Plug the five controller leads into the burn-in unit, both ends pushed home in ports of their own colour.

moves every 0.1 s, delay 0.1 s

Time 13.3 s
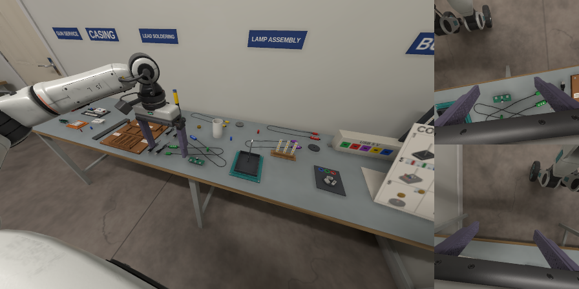C541 R633583257500600500407500536128e628519183 L457589346500600500407500536128e394536307 E521540

hold
R500497500 L500497500
R500490500e500491500 L500490500e500491500
R500482500e500482500 L500482500e500482500
R500479500e500478500 L500479500e500478500
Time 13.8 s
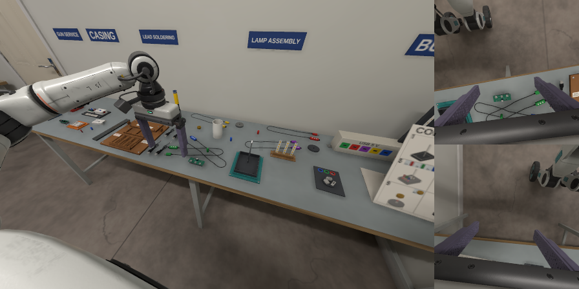C541 R633582257500600500407500536128e628520182 L457588346500600500407500536128e395537307 E521540

R500481500e500480500 L500481500e500480500
R500487500e500485500 L500486500e500484500
R500495500
R500499500
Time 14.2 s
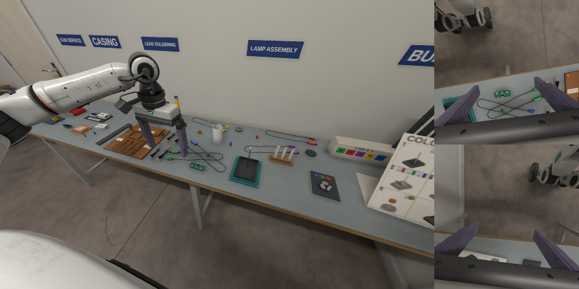C541 R633583257500600500407500536128e628519183 L457589347500600500407500536128e394536307 E521540

hold
hold
hold
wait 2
R500499501502501501500
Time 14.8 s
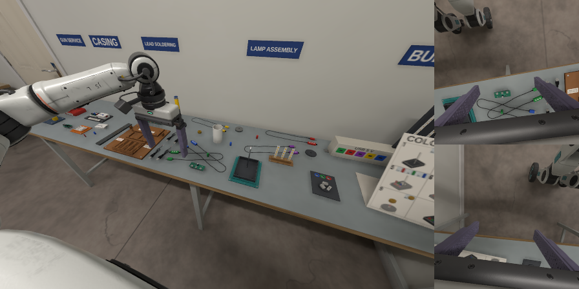C541 R633583257500600500407500536128e628519183 L457589346500600500407500536128e394536307 E521540

R500497502504502502500
R500496503505503504500e501511493
R499496505506504505500e501513493
R497495507508504506500e502522494
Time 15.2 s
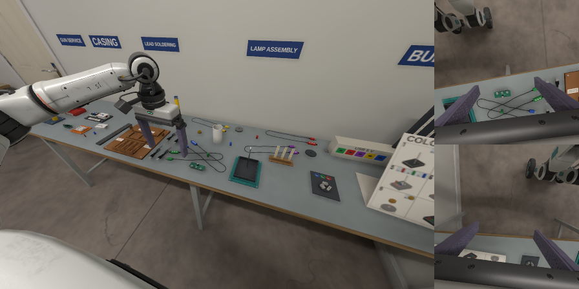C541 R633582258497600505408495539128e628523181 L457589346500600500407500536128e394536307 E521540

R495494510509503506500e502526495
R493493514510502507500e503526499
R490492517510501508500e504527505
R488490520510499508500e503528508
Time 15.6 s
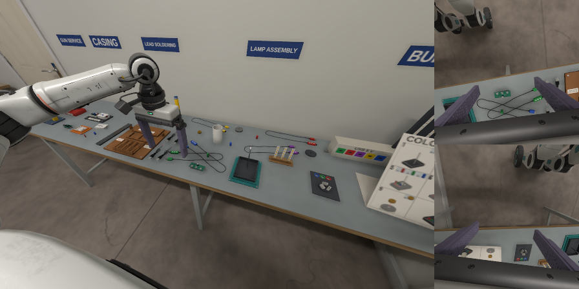C541 R631579263487597519411481541128e629534178 L457589346500600500407500536128e394536307 E521540

R486489522509498507500
R484487524509497507500
R483486524509496506500
R483486522507496505500e502515517
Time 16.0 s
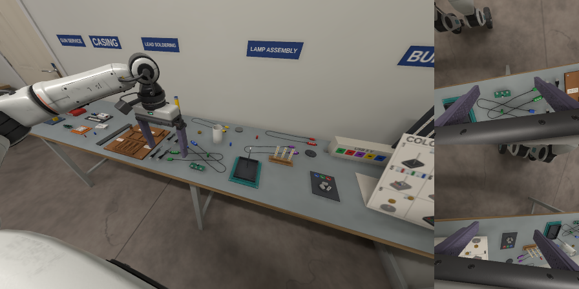C541 R624574274474591533413463534128e631548186 L457589346500600500407500536128e394536307 E521540

R484485520506496504500e502511517
R486487517505496503500e502506517
R489490512504497502500e501505512
R493493508503498501500e500504506
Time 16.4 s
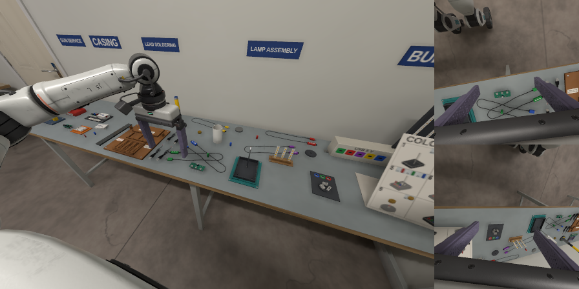C541 R618568281468587539414457526128e631551192 L457589346500600500407500536128e394536307 E521540

R497497503
R499499501
hold
hold
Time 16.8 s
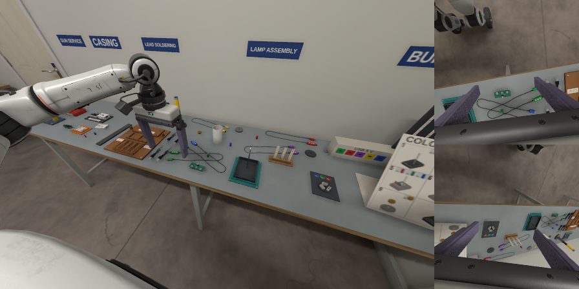C541 R616567283467585540414455523128e631552194 L457590346500600500407500536128e394536307 E521540

R493498502498494498460 L505493497500495500460
R485495504496488495460e502502533 L510486495500489500460
R477493506493482492460e500501547 L515480493500484500460
R473491507492478490500e498492552 L518476491500481500500
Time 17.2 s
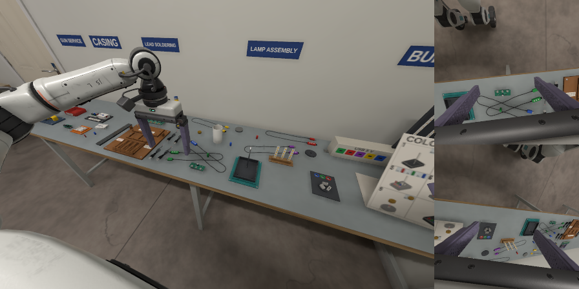C541 R610565285467590529408462511128e632552207 L461584344500600500402500522126e397534309 E521540

R470489509492476488500e498473544 L521472489500479500460
R469488509493475486460e498459534 L522471488500477500460
R468487510494474485460e494453532 L523468488500476500460e516475506
R468487511495475485465e489453533 L524467487499474499460e517465503
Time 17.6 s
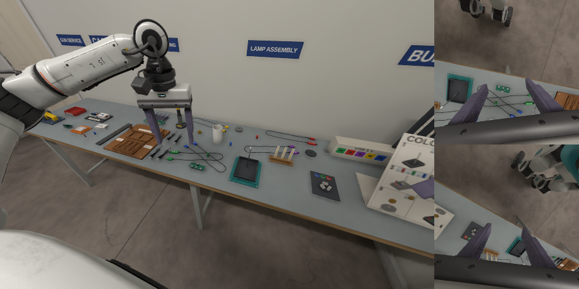C541 R597559289480598508404482477050e630537225 L470571339499600501401500488084e404526313 E521540

R470487511496476485500e485456531 L526464486499472499460e518460500
R473489510498478486500e483463527 L526465486500472500474e520462498
R482492507499485491500e487477518 L520472489500478500500e516470497
R491496504500493496500e493489509 L513483493500486500500e510482497
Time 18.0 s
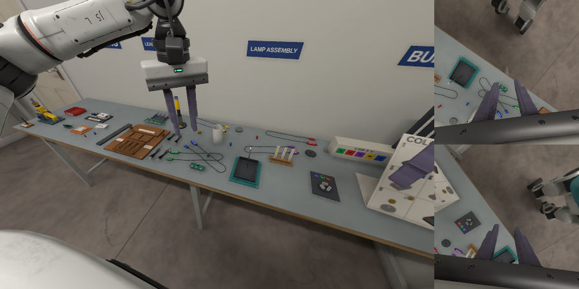C541 R586555293498600500413498450036e624523235 L480558334499600500411500454036e411514312 E521540

L506492497500493499500
L502498499
R500500500500500500500
hold
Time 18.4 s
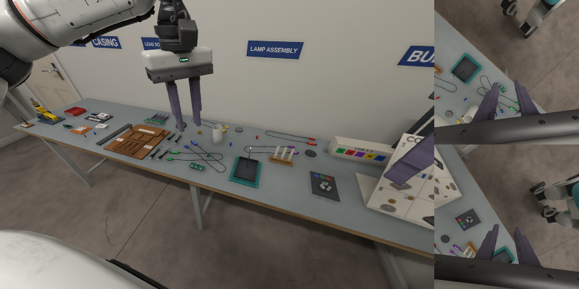C541 R585555293500600500415500447036e623520237 L482555333500600500416500446036e413509312 E521540

E497500
E479501
E452502
E429503
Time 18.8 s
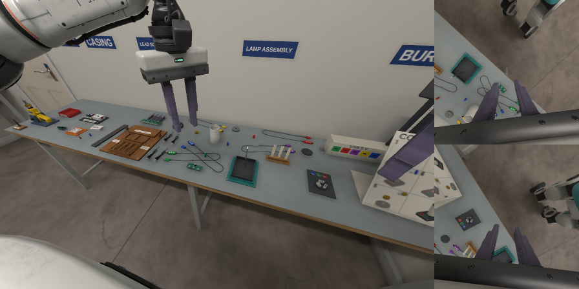C541 R582555297500600500417500444036e622520243 L477555332500600500419500442036e410509308 E519540

E423504
E440503
hold
hold
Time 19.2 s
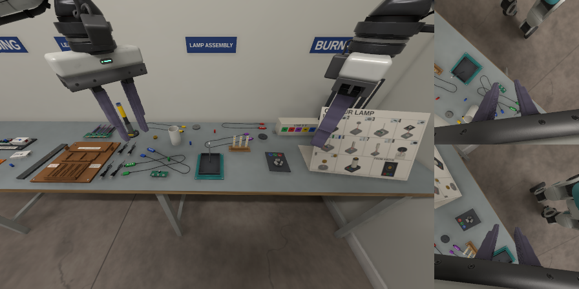C541 R559554318500600500437500422036e613520278 L449554321500600500439500421036e391509278 E502541

hold
hold
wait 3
B501500503
B505500510
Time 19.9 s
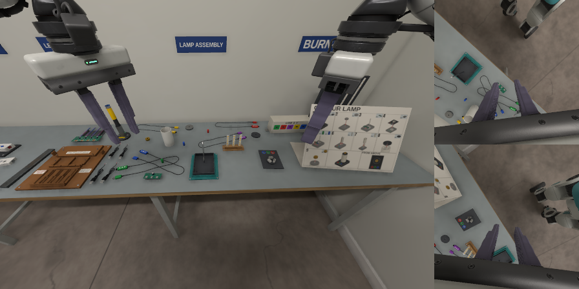C542 R556554319500600500440500420036e611520281 L446554319500600500441500419036e389509274 E500541

B510500520
R499501502 B514500530
L499501501 B518501539
R499500500 B523501547
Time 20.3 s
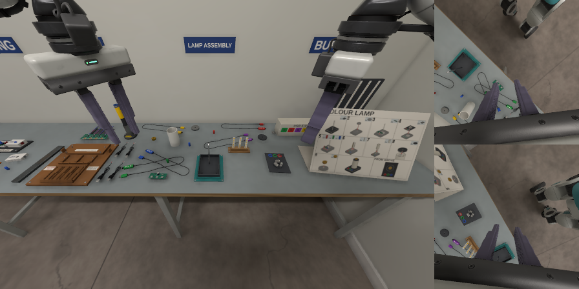C542 R556554320500600500440500420036e610520284 L446554319500600500441500419036e388509274 E500541

B527501555
R499500501 L499500501 B530502562
R499500501 B532502568
B534502573
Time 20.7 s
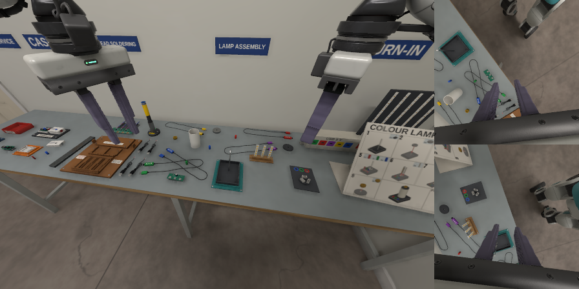C542 R556554320500600500440500420036e609520286 L446554319500600500441500419036e387509273 E500541

B536503576
B537503578
L499501500 B537503579
R499500500 B537503579
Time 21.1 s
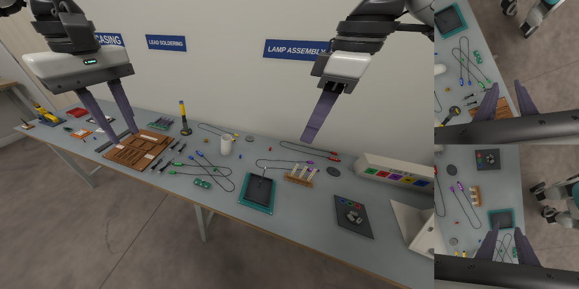C542 R556554320500600500440500420036e611520281 L446554319500600500441501419036e389509274 E500541

B537503577
B535502574
B533502570
B531502565
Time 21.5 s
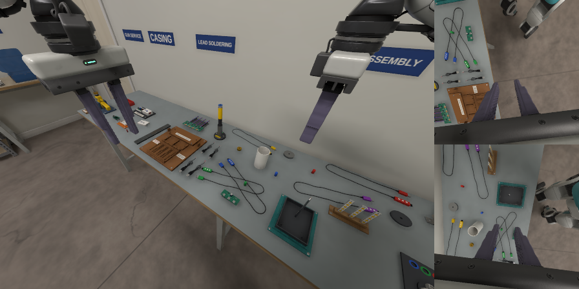C542 R555554320500600500440500420036e611520281 L446554319500600500441500419036e389509274 E500541

B528502559
B524501552
R501500499 B520501543
L501499499 B516500534
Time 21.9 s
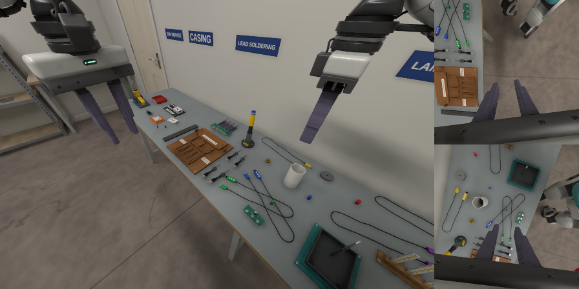C542 R556554320500600499440500420036e610520284 L446554319501600500441500419036e388509273 E500541

B511500524
L501500500 B507500515
R501499499 L502500500
R501499499 L501500500
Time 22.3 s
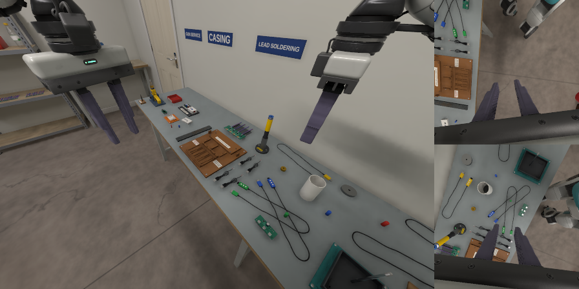C542 R556554320500600500440500420036e611520281 L446554319500600500441500419036e389509275 E500541

hold
hold
hold
R499508504500503500500e500497499 L503509503
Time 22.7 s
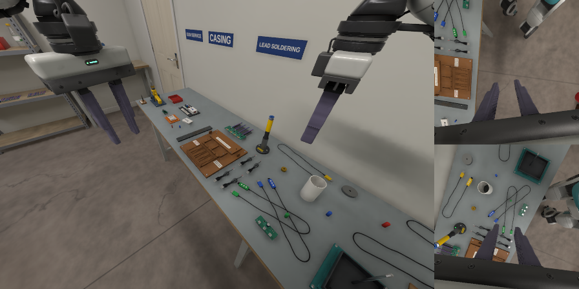C542 R556554320500600500440500420036e611520281 L446554319500600500441500419036e389509275 E500541

R497518508500508500500e501497498 L508520507
R495532515500514500500e500497499 L513536512
R494545521500519500500e499506503 L517548516
R492555525500524500500e495516509 L519553518
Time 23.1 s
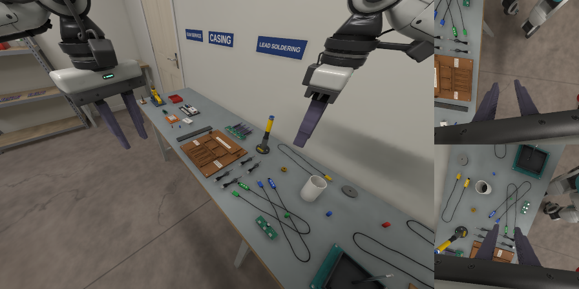C542 R554565324500600500428500431036e611520281 L450566323500600500441500419036e392513280 E500541

R491560527500526500500e491521513 L518551517
R491561525501524500500e490523513 L514539513
R492560522501520500500e490525512 L509524508
R494558518501513500500e490530511 L504511504
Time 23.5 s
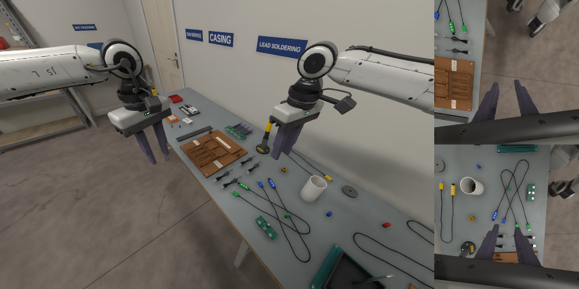C542 R551587334501600499410500457036e607527286 L457584329500600500441500419036e396519285 E500541

R495556514501508501500e492529508 L501503501500501500500
R496550509
R498543507 L500499500
R499532505
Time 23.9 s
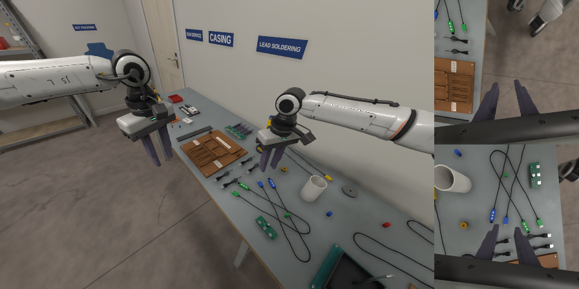C542 R549612340500600499404500471036e604539289 L458587330500600500441500420036e397520286 E500541

R499520503
R499509501
hold
hold
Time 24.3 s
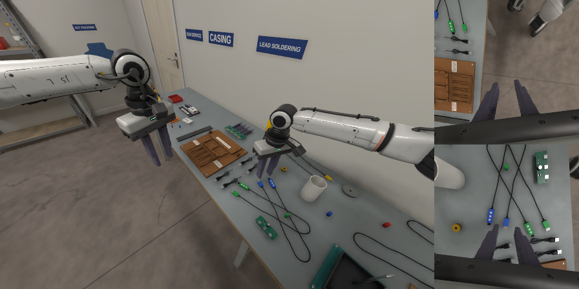C542 R548622342500600500404500471036e602544290 L458587330500600500441500420036e397520286 E500541

hold
R500506500500500499494
R500514500
R501525500499500500500
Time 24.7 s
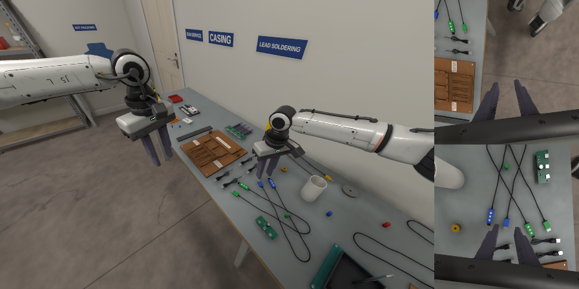C542 R548625342501600500404501471036e602545290 L458587330500600500441500420036e397520286 E500541

R501533500499500500500
R501534500e494512502
R500529500
R500520500500500500500
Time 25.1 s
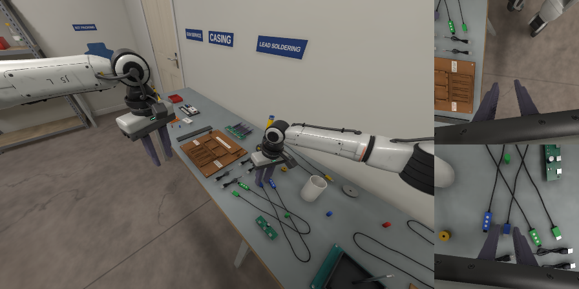C542 R549638342501600499404500470030e599551291 L458587330500600500441500420036e397520286 E500541

R500511500
R500505500
hold
hold
hold
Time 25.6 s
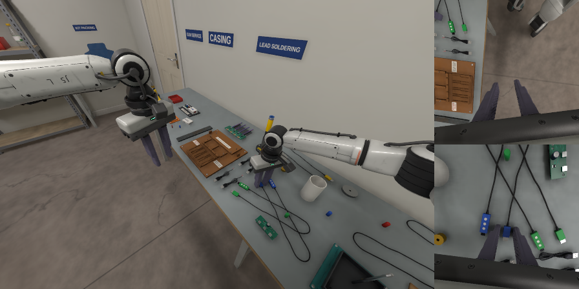C541 R549640342500600499404500471030e599552291 L458587330500600500441500420036e397520286 E500541

R500505500500500499470
hold
hold
hold
hold
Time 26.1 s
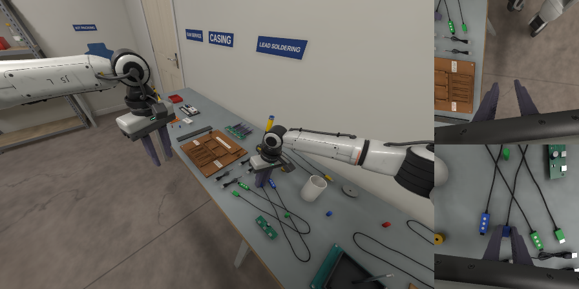C541 R548640342500600499404500470015e599552291 L458587330500600500441500420036e397520286 E500541

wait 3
R502502500
R501499499500499500500
R497493496500495500500
R491487491500490500500
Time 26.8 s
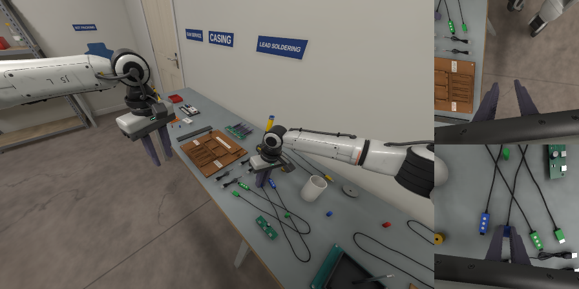C542 R548640341500600499405500469015e600551291 L458587330500600500441500420036e397520286 E500541

R484486485500482500500
R480489482500476500500
R478494480500472500500
R478499480500472500500
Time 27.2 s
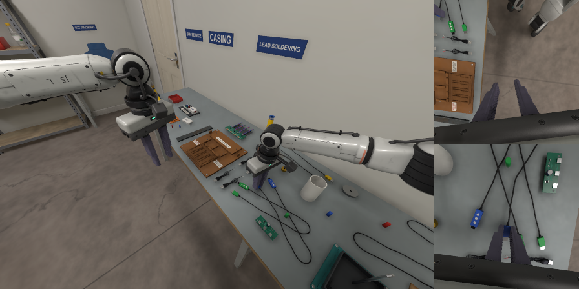C542 R541634335501600500418501442015e599549291 L458587330500600500441500420036e397520286 E500541

R483506484500478500500e494500503
R488511489499485500500e495502502
R494513494499492501500e496506501
R498513498e498506500
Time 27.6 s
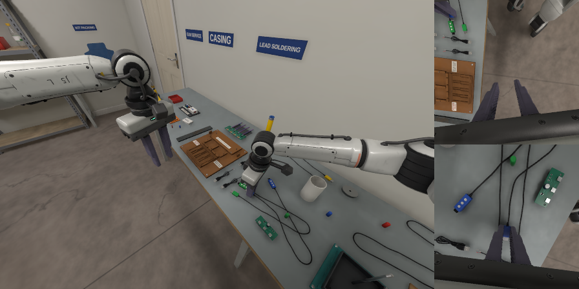C542 R534638328501600499439500421015e597551292 L458587330500600500441500420036e397520286 E500541

R500509500
R500505500
R500504500
hold
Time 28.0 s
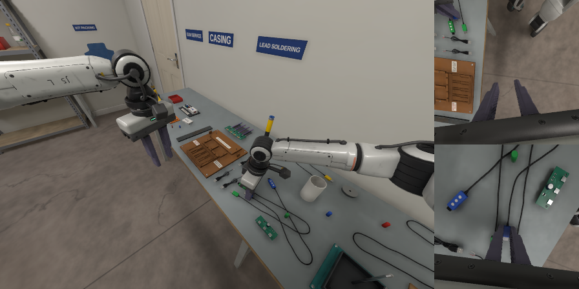C541 R534640328500600500440500420015e596552293 L458587330500600500441500420036e397520286 E500541

R500504500500500500500
hold
R500504500500500500510
R500504500500500500508
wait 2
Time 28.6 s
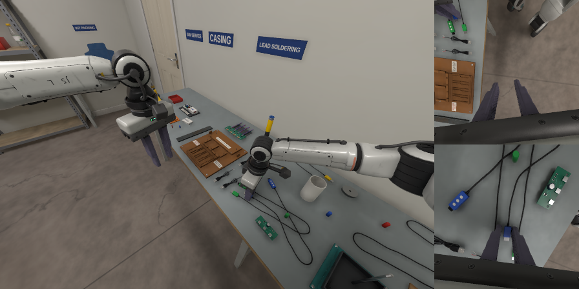C542 R534640329500600500440500420024e596552292 L458587330500600500441500420036e397520286 E500541

R499503498
R499500498
R499496499500500500514
R499488502
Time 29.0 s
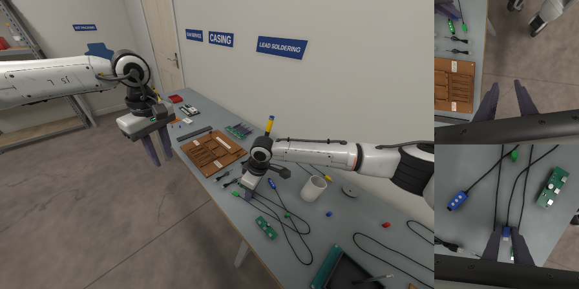C542 R534640328500600500440500420023e597551292 L458587330500600500441500420036e397520286 E500541

R498480505
R496476510
R493475515
R491476519
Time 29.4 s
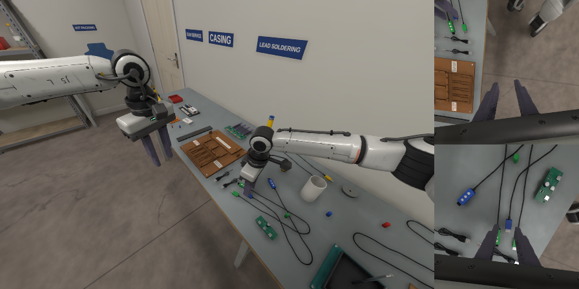C542 R533632331500600500440500420037e596549293 L458587330500600500441500420036e397520286 E500541

R491479520
R493485516
R496491511
R498496505
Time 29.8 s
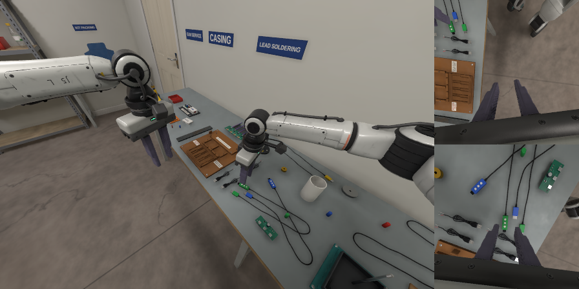C542 R529623339500600500440500420037e590545296 L458587330500600500441500420036e397520286 E500541

hold
hold
hold
R501506500500498500494
R501514500500497500500
